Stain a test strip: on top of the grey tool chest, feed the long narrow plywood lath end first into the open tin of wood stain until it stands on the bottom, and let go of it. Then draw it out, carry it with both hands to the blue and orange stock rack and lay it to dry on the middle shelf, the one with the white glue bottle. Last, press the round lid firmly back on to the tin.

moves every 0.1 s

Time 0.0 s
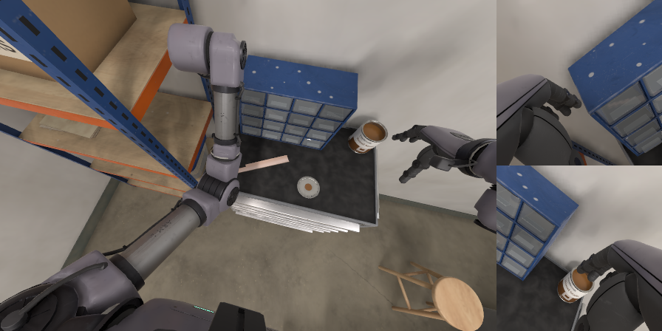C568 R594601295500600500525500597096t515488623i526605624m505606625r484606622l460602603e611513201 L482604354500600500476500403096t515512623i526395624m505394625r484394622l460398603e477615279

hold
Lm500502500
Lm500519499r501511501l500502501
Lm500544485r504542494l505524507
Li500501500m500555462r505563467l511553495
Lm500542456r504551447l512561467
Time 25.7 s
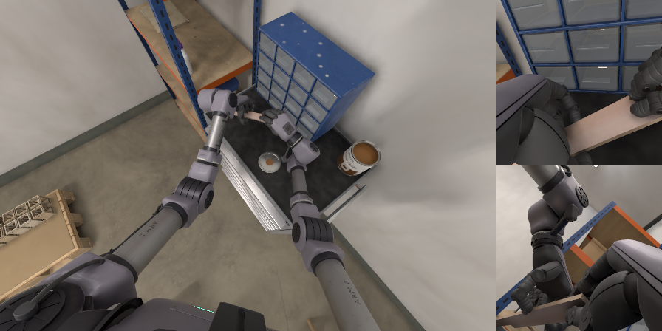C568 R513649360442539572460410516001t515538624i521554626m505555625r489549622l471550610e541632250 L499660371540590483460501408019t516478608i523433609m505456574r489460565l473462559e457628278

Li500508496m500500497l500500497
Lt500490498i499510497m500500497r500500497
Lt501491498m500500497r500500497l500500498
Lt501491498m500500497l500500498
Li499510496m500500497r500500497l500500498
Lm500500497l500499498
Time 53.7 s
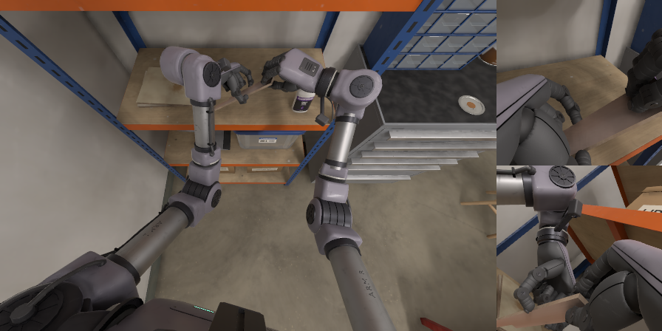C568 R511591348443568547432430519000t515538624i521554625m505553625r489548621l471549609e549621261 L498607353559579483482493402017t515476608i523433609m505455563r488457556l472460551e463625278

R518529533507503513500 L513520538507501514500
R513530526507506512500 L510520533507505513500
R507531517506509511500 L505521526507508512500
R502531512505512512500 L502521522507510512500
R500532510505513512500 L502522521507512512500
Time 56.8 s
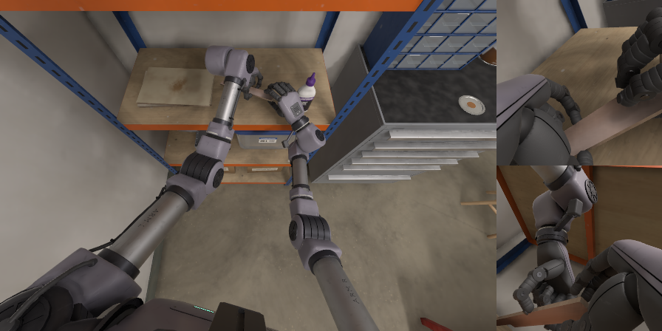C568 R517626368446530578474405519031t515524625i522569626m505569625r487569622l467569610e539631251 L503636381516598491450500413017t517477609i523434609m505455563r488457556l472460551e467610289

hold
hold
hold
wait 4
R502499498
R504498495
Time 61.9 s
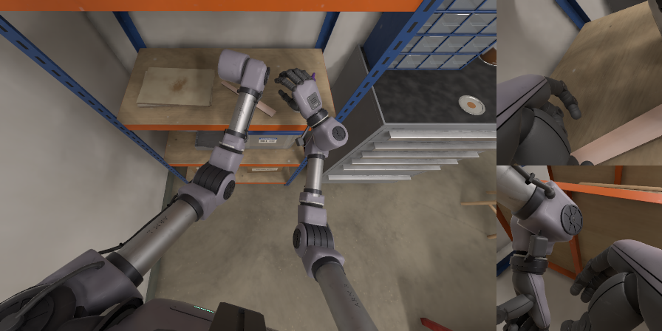C568 R523606359446531578473405519030t515524625i522569626m505569625r487570622l467570610e542635246 L500633381493599510449505414032t515486610i524422611m505457574r489460566l473463559e474613283

hold
hold
hold
hold
Lt500502503i500497504m500500504r500500501
Lt500508511i501488512m500497521r500502513l500502506
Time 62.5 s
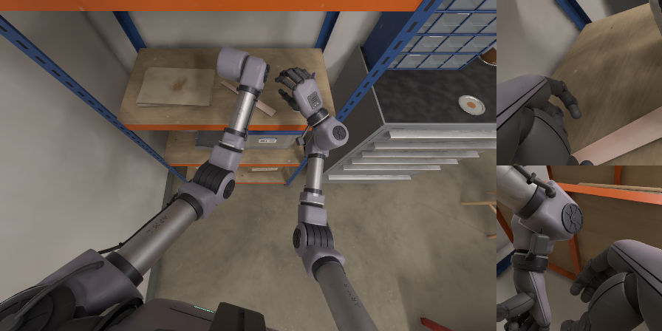C568 R523606359446530578473405518030t515524625i522569626m505569625r487570622l467570610e542635246 L500631381493599510449505414033t515487611i524419614m505457577r489460567l473463559e474612283

Lt500518514i502479513m500475542r500493537l500499527
Lt500522510i502481509m500451544r497456553l496475546
Lt500518503i501486501m500443528r495439542l489444540
Lm500466510r496448518l488441518
Lm500481500r497470500l492463499
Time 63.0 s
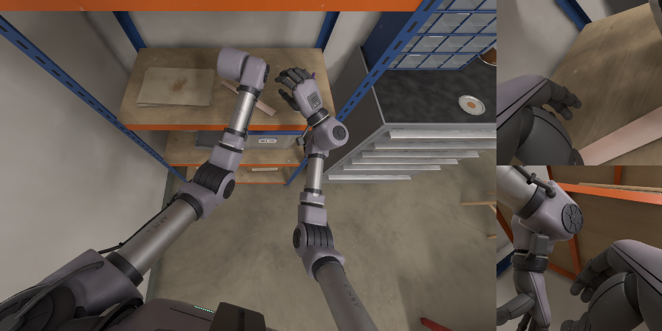C568 R523606359446530578474405518030t515524625i522569626m505569625r487570622l467570610e542635246 L500631381493599510449505414096t515511623i526395624m505400626r485403624l463409608e474612283

Lr499487498l496484494
Lt500499500i499506501m500501499r500498499l501503501
R501500499 L499500499501501498500t500495501i499510501m500508500r501506499l502508503
R502501497499501499500 L498499497501502496500t500492501i499512501m500511500r501510500l502507503
R504503495498501499500 L497498494502504493500t500490501i499511500m500511500r501510500l501505502
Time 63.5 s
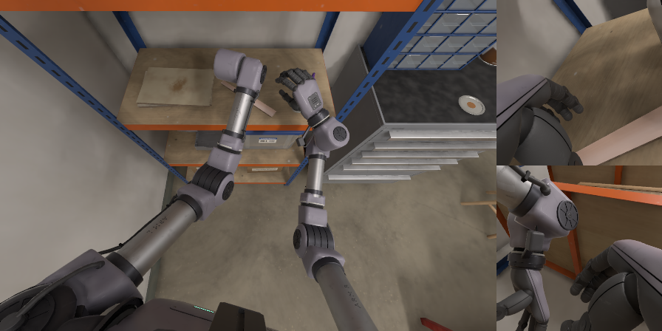C568 R524606358447532578473406520030t515524625i522569626m505569625r487570622l467570610e542636245 L500631380497599512448508415085t515505624i525406625m505405625r485404622l463409608e473614282

R506504493498501499500 L496496492503507490500t500489500i499510500m500511500r501511500l501506501
R508505490497501499500 L495497489504508489500t500489500i499510500m500511500r501511500l502509501
R509507488496502498500 L495496486505508488500t500489500i499510500m500511500r501511500l502510500
R511508486496502498500 L495496483506509487500t500489500i499511500m500511500r501511500l502510500
R511509484496502498500 L495496481506509488500t500489500i499511500m500511500r501511500l502510500
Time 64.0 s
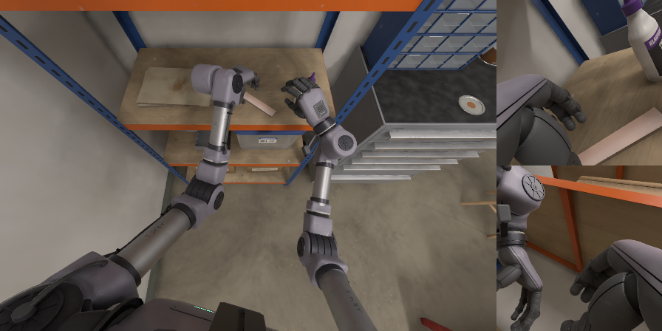C568 R528609353450537578471408526030t515524625i522569626m505569625r487570622l467570610e545640239 L498629374519596519440526425055t515490624i523420625m505421625r486419622l465422610e465625277

R511509483496502497500 L495496479507509488500t500489500i499510500m500510500r501511500l501504500
R510509482495503497500 L496497477508509488500t500490500i500505500m500505500r500505500l501504500
R510509482495503497500 L497496473508510488500t500501500i500501500m500500501r500504500
R509509482496503498500 L498497471508510489500t501491498i500506499m500503499
R508508482496503498500 L498497469509510490500t500499500i500501500m500501500
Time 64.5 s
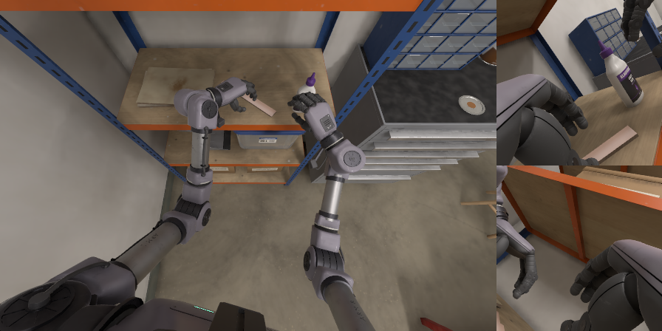C568 R535615342456547577468412536030t515524625i522569626m505569625r487570622l467570610e550645229 L497626359545585528436552444031t515477624i522432625m505430625r487430622l467429610e454637266

R507509480495503497500 L498497465509510489500t500496500i500501500m500502500
R506509480496502497500 L499497462509510489500t500490498i500504499m500503499
R506509481496502498500 L500497460509510490500t499500500i500499500m500501500
R505508483496502498500 L501497457509511490500t500501500
R504507485497502498500 L502498455509511490500i500497501m500498501
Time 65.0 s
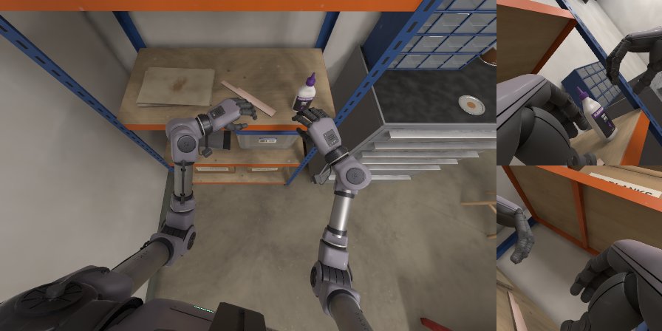C568 R538620332462555575466417544030t515524625i522569626m505569625r487570622l467570610e555648218 L498623337565569531439572467028t515475624i522431625m505432625r487430622l467429610e441648249

R503506488498502499500 L502498457508510491500
R502504491498501499500 L501498462507509492500
R501503494499501499500 L501499472505507494500
R501502496 L501500483503505496500
L501499493
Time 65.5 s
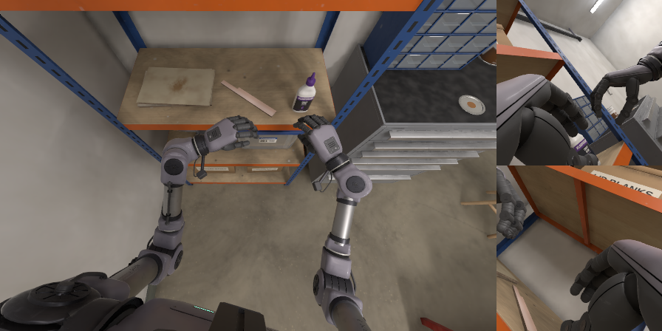C568 R539622328465557574466418546030t515524625i522569626m505569625r487570622l467570610e557649213 L499622321576558529445581483030t515476624i522431625m505430625r487430622l467429610e431651236

hold
L500500501
hold
R500499500
R500495500e501495501 L500495500e499496501
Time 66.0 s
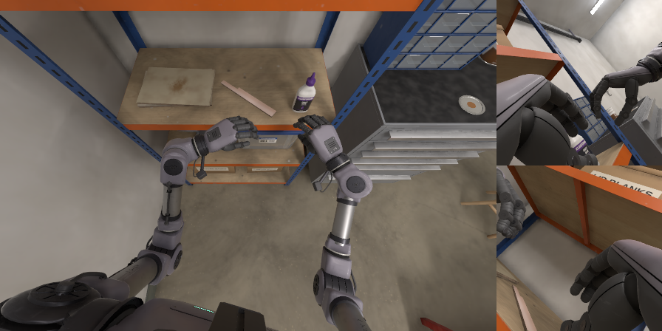C568 R539622328465557574466418546030t515524625i522569626m505569625r487570622l467570610e557649213 L499622321576558529445581483030t515476624i522431625m505430625r487430622l467429610e431651236

R500487500e501487500 L500487500e499487500
R500479500e501480500 L500479500e500480501
R500475500e502478501 L500475500e500478501
R500475500e502478502 L500475500e501479502
R500478500e501479501 L500478500e500479501
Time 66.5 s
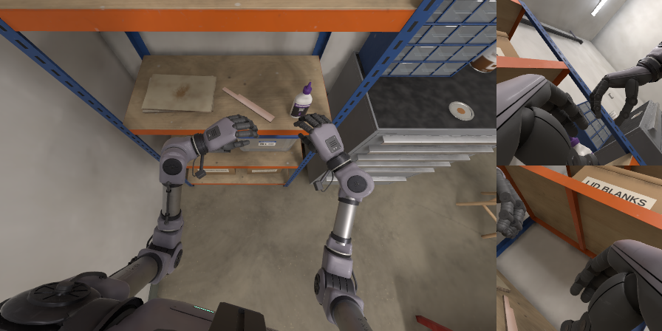C568 R539620328465557574466418546030t515524625i522569626m505569625r487570622l467570610e557649213 L499620321576558529445581483030t515476624i522431625m505430625r487430622l467429610e431651236

R500485500e498480498 L500485500e499480498
R500494500e498488498 L500494500e499487497
hold
hold
hold
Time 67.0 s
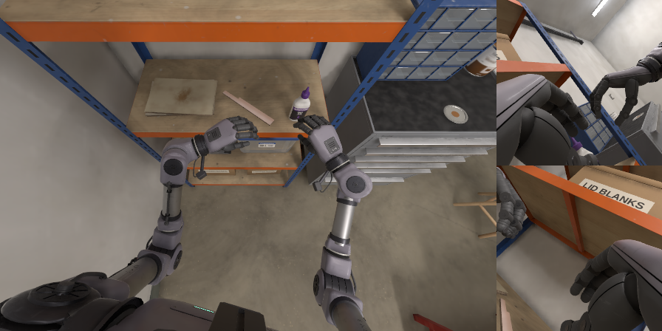C568 R539622328465557574466418546030t515524625i522569626m505569625r487570622l467570610e557649213 L499622321576558529445581483030t515476624i522431625m505430625r487430622l467429610e431651235

hold
hold
B501497500
B502493501
B502488502
B503483503
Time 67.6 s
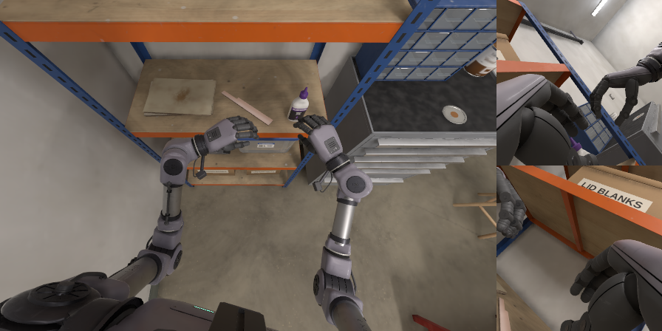C568 R539622328465557574466418546030t515524625i522569626m505569625r487570622l467570610e557649213 L499621321576558529445581483030t515476624i522431625m505430625r487430622l467429610e431651236

B505479504
B506474505
B507469505
B508464506
B508461507
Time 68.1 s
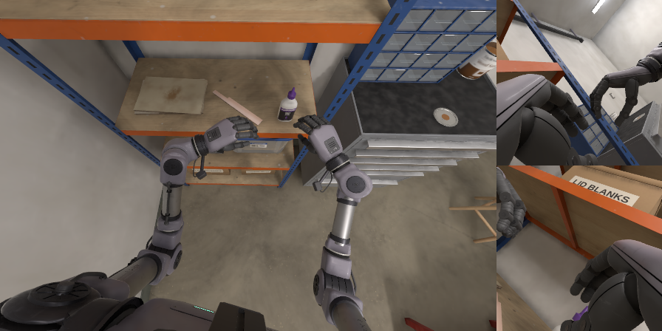C568 R539622328465557574466418546030t515524625i522569626m505569625r487570622l467570610e557649213 L499622321576558529445581483030t515476624i522431625m505430625r487430622l467429610e431651236

B509457508
B511453508
B511449509
B512446509
B513443510
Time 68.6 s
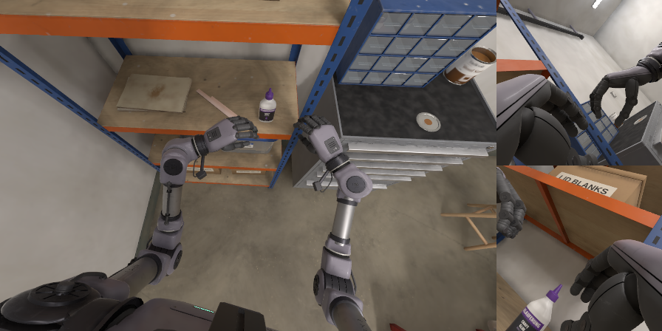C568 R539622328465557574466418546030t515524625i522569626m505569625r487570622l467570610e560649213 L499621321576558529445581483030t515476624i522431625m505430625r487430622l467429610e434651235

B514440510
B514437511
B515434512
B515432512
B515431512
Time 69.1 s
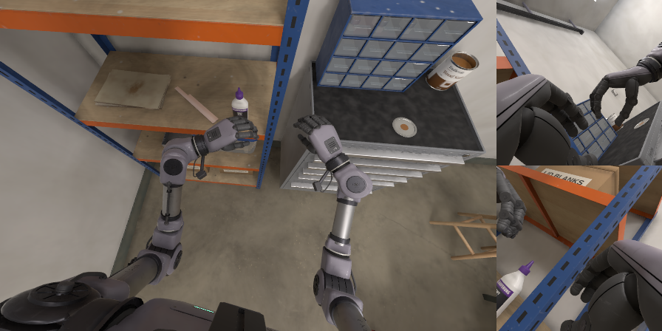C568 R539622328465557574466418546030t515524625i522569626m505569625r487570622l467570610e557649213 L499621321576558529445581483030t515476624i522431625m505430625r487430622l467429610e431651236

B516430512
B516429512
B516429512
B516429513
B516428513
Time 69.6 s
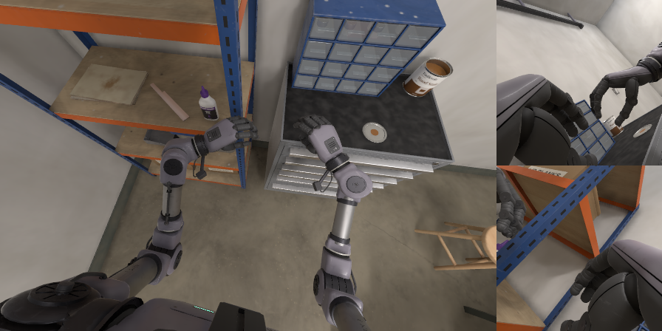C568 R539622328465557574466418546030t515524625i522569626m505569625r487570622l467570610e557649213 L499622321576558529445581483030t515476624i522431625m505430625r487430622l467429610e431651236

B516429512
B516428512
B516429512
B516429513
B515433512
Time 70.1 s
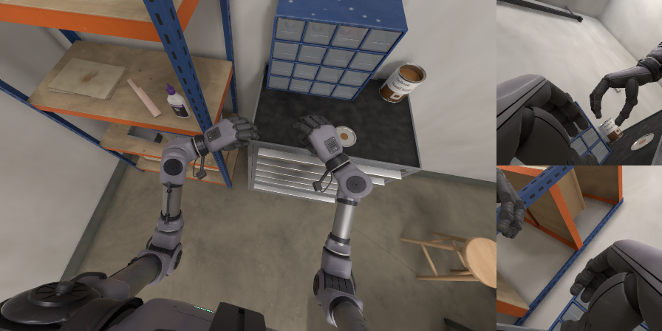C568 R539622328465557574466418546030t515524625i522569626m505569625r487570622l467570610e557649213 L499621321576558529445581483030t515476624i522431625m505430625r487430622l467429610e431651236

B515435511
B515436511
B514438511
B513441510
B512446509
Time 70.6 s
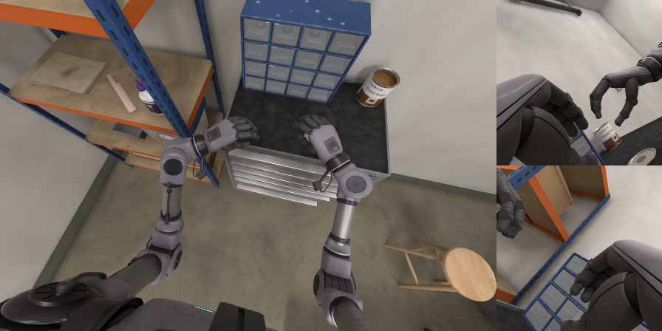C568 R539622328465557574466418546030t515524625i522569626m505569625r487570622l467570610e556649213 L499621321576558529445582483030t515476624i522431625m505430625r487430622l467429610e430651236

B512448509
B511452509
B510454508
B509458507
B508463507
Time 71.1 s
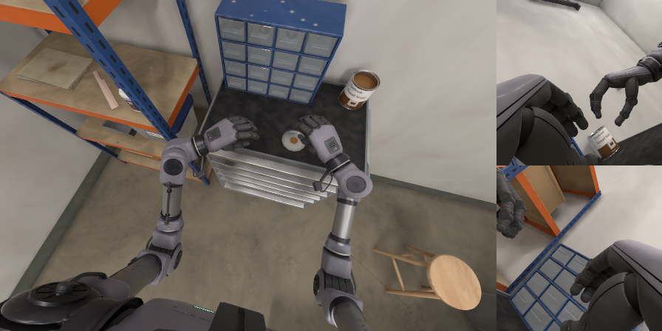C568 R539622328465557574466418546030t515524625i522569626m505569625r487570622l467570610e559649213 L499621321576558529445581483030t515476624i522431625m505430625r487430622l467429610e433651235

B507468506
R498500500 B506472505
B505476504
B504482503
B503487502
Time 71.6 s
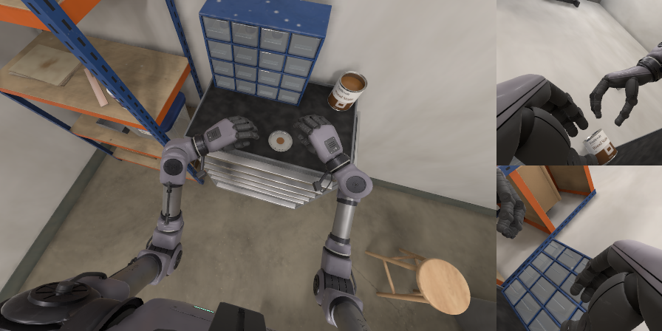C568 R539622328465557574466418546030t515524625i522569626m505569625r487570622l467570610e556649213 L499622321576558529445582483030t515476624i522431625m505430625r487430622l467429610e430651236

B502491502
B501495501
hold
hold
R500503501499500500500 L502503506500502501500
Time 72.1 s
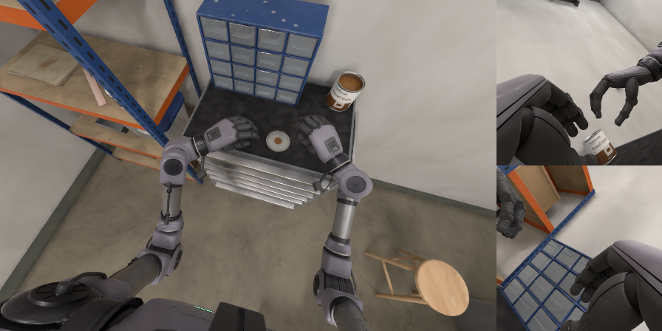C568 R539622328465557574466418546030t515524625i522569626m505569625r487570622l467570610e557649213 L499621321576558529445581483030t515476624i522431625m505430625r487430622l467429610e431651236

R502507501498501500500 L506507513499505502500
R503512503496502500500 L512513524499508503500
R504518504494502500500 L516519533499511505500
R505523505493503500500 L519523540498514506500
R507526506492503500500 L520524543498515507500
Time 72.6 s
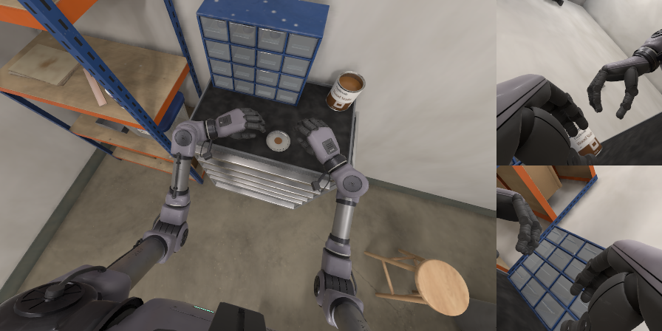C568 R541630329467563570468423555030t515524625i522569626m505569625r487570622l467570610e557649212 L506630334576564514437577491030t515476624i522431625m505430625r487430622l467429610e436646255

R506524506492503500500 L519522540498514506500
R505520504493503499500 L518520535498513506500
R503515502495502499500 L513516525499509505500
R502509502 L507510516499505503500
R501504500499500500500 L503506507
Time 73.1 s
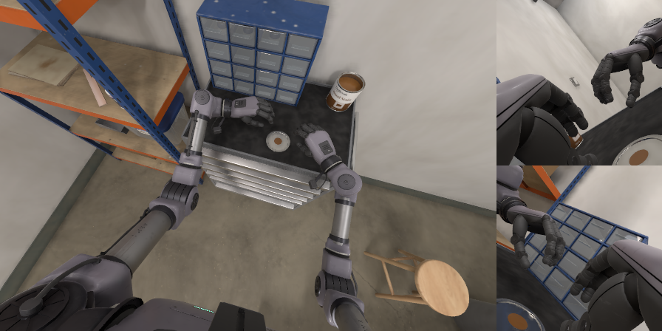C568 R543640331470570565470429564030t515524625i522569626m505569625r487570622l467570610e558649212 L514640350571570496430571504030t515476624i522431625m505430625r487430622l467429610e445631277

R500501500 L501502502500500501500
L500501500
L500500500500500500500
hold
R500501500 L500501500
R499505501 L501506499
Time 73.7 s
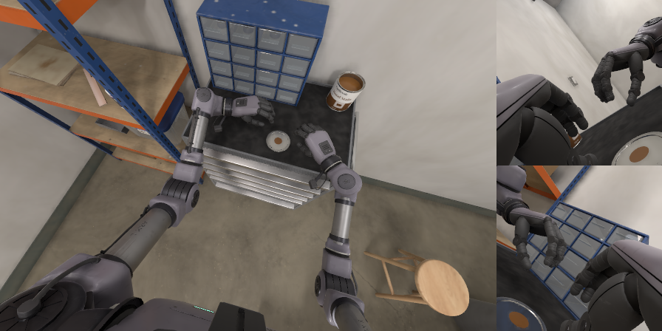C568 R543640331470571564470429564030t515524625i522569626m505569625r487570622l467570610e558649212 L514640350571571496429571504030t515476624i522431625m505430625r487430622l467429610e446630278

R497511501 L502512498
R495518502 L504519498
R495522503 L505522497
R495520504 L505521497
R496515503 L504516497
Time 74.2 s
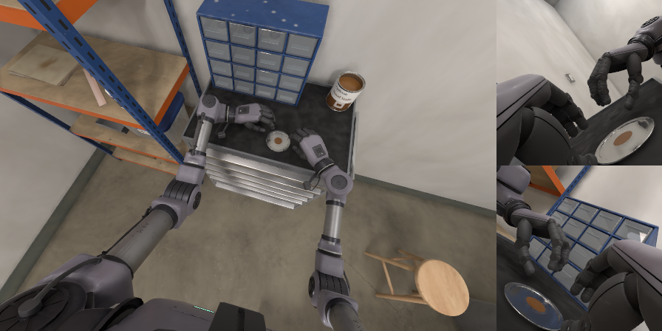C568 R541649332470571564470429564030t515524625i522569626m505569625r487570622l467570610e553650212 L516649349571571496430571504030t515476624i522431625m505430625r487430622l467429610e447631277

R496510503 L504510498
R495506503 L505506498
R495503504 L506502497
R495501504 L506501496t500501501
R495500502t500499500 L505501496
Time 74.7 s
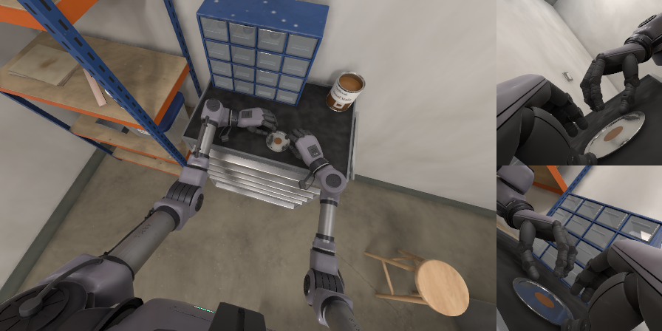C568 R539652334470571564470429564029t515525625i522569626m505569625r487570622l467570610e550650213 L519653348571571496429571504029t515474624i522431625m505430625r487430622l467429610e449632276

R496500502 L503501497t500502501
R497501502
R498502501 L503502498
Rt503502499
Rt504502499 Lt502500501
hold
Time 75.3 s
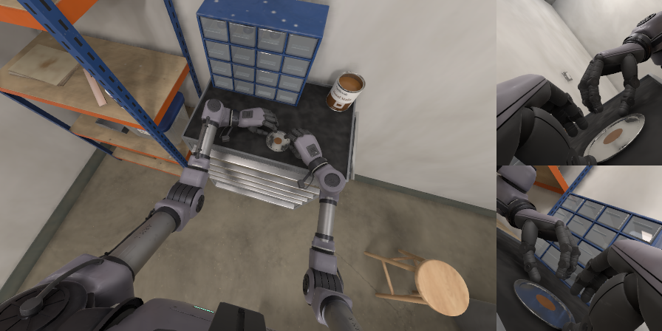C568 R538652335471571564469430564031t513523624i522569626m505569625r487570622l467570610e549650213 L519652347570571496429570504031t514476624i522431625m505430625r487430622l467429610e449632275

R498500501t505502500 L502501498
R498497501 L502499498t503500500
R498493501t505503501 L502495498
R499487500t505505500 L502488499t503498499
R500478500t504507500 L502479500t503495499
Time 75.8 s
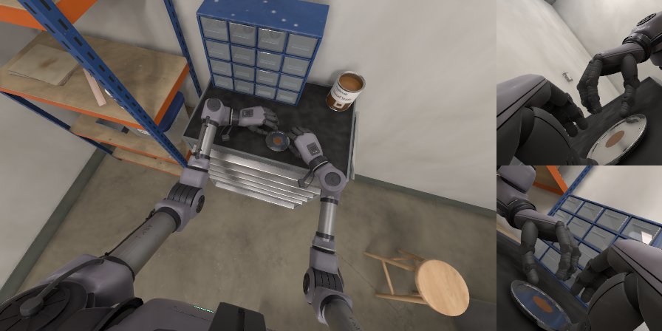C568 R538649335471571564470430564034t515521625i522569626m505569625r487570622l467570610e550650214 L519650347570571496429570504035t514481625i522431625m505430625r487430622l467429610e450632275

R500470501t503507499 L501471500t503493499
R498464501500499501500t502508499 L500465498
R497463501500498501500 L498463497500498499500t504492499
R494466500500494501500t502508499 L493466494500494499500t504491499
R489472499500490501500t503508499 L488472490499490499500t504490499
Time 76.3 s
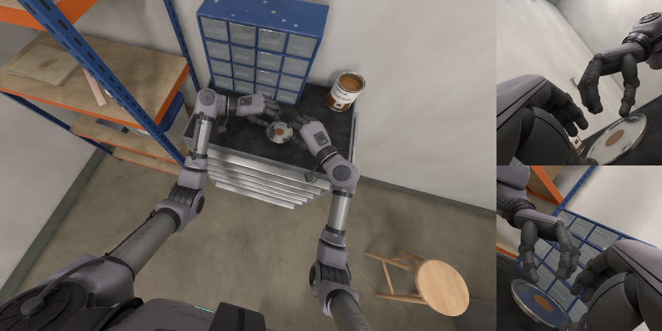C568 R536632335468571562467430563032t515522625i522569626m505569625r487570622l467570610e555648219 L518632346570571500429570502034t514480625i522431625m505430625r487430622l467429610e449634273

R484479498500487501500t503508499 L482480486499487499500t504490499
R481483498501484501500t503509499 L478484483499484499500t504489498
R480485499501483501500t503509498 L478486482499483499500
R480486499500483501500 L479486482500484499500t504489498
R479486499500482501500t504510498 L479486482500483499500
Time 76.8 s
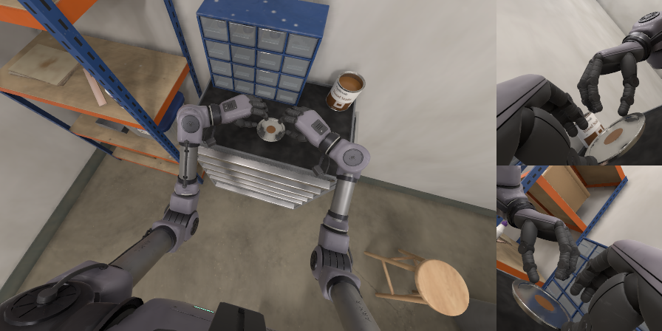C568 R527623333452571551450430551031t514523625i522569626m505569625r487570622l467570610e555643231 L505623339567572520431570481031t514477624i522431625m505430625r487430622l467429610e443644258

R478486499500483501500 L480486482500483499500t505490498
R479486498500484501500t505509498 L483487483500484498500t505490498
R481488499500486501500 L485489486499486498500
R485491500500489501500t506510498 L490492490499490499500
R489495500500493501500 L494494494500494499500t505489498
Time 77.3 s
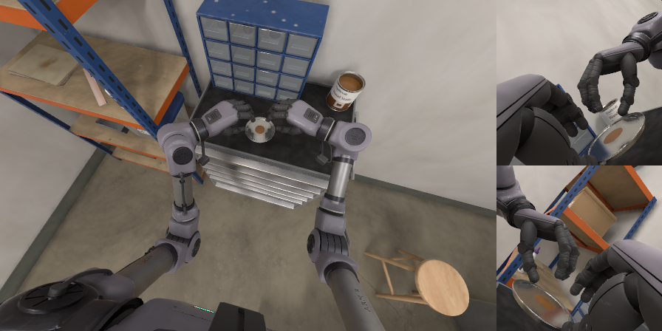C568 R518617332441571537439430537031t514523624i522569626m505569625r487570622l467570610e552637242 L495617332560571536439570464031t514477624i522431625m505430625r487430622l467429610e446649244

R493497499 L498497497500497499500
R496499499500499502500
Rt506511499
Lt506489498
hold
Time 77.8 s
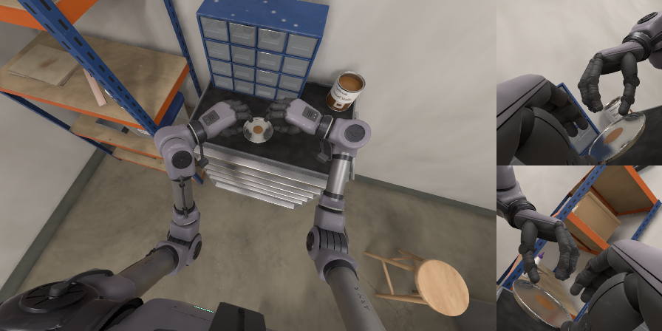C568 R516616332439571534437430534031t515523625i522569626m505569625r487570622l467570610e552637243 L494616331558571539440570461031t514476624i522431625m505430625r487430622l467429610e446649243

Rt506512498 B503496500
B508489501
Lt506488498 B514481501
B519474502
Rt506513497 B524468502
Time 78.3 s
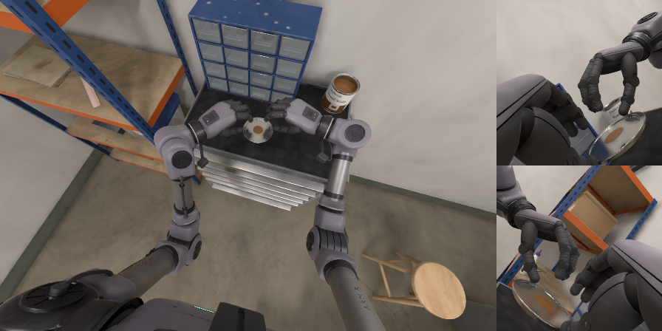C568 R516616332439571534437430534031t515523625i522569626m505569625r487570622l467570610e552637243 L494616331558572539440570461031t515476624i522431625m505430625r487430622l467429610e446649243

B529462503
B533456503
B536452503
Lt506487498 B538449504
Rt505512497 B540447504
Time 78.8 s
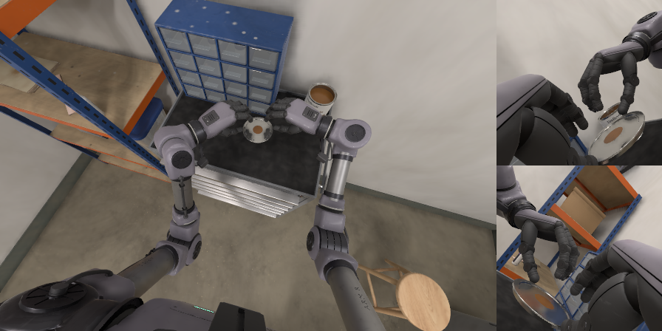C568 R517616332439571534437430534030t515525624i522569626m505569625r487570622l467570610e552637243 L494616331558572539440570461031t515477625i522431625m505430625r487430622l467429610e446649243

Lt506487497 B541445504
B541445504
B541445504
Lt506487497 B539449503
B537451503
